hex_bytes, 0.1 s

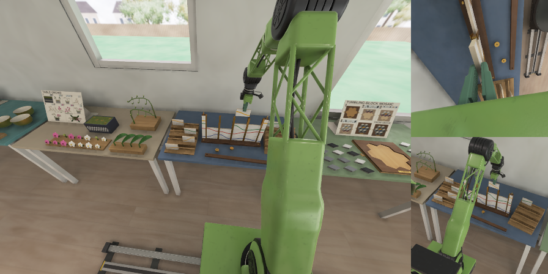R 270 539 814, 0 100 0, -12 0 -99, 10. Base. Camera 1588, 0 70 72, 100 0 0

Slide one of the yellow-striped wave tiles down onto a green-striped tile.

7F280082E7FF8017E4EF5800800800
